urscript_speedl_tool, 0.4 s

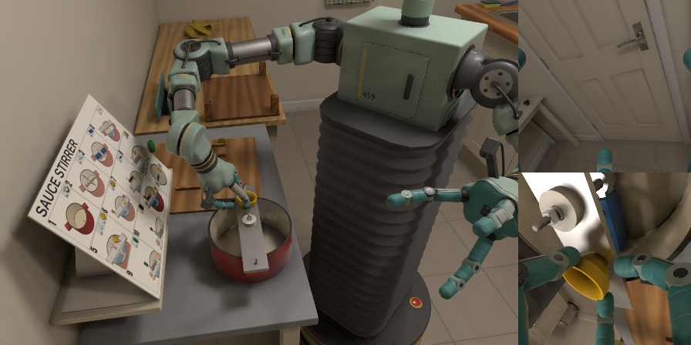R -80 659 720, 39 91 14, -72 21 66, 41, tips 0 -34 146, 16 9 142, -28 17 146. L 228 394 344, -88 7 -47, -47 -7 88, 142, tips 0 82 147, 71 -41 147, -71 -41 147. Base. Camera 788, -2 62 79, 100 3 0

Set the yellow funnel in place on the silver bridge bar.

speedl(in_tool([0.006, 0.003, 0.017, 0.00, 0.00, 0.00]), a=5) # right
rq_move(209) # right
set_thumb([0.000, 0.000, 0.000]) # right
set_index([0.000, 0.000, 0.000]) # right
set_middle([0.000, 0.000, 0.000]) # right
speedl(in_tool([0.000, 0.000, 0.000, 0.00, 0.00, 0.00]), a=5) # left
rq_move(0) # left
set_thumb([0.000, 0.000, 0.000]) # left
set_index([0.000, 0.000, 0.000]) # left
set_middle([0.000, 0.000, 0.000]) # left
set_base([0.000, 0.000, 0.000])
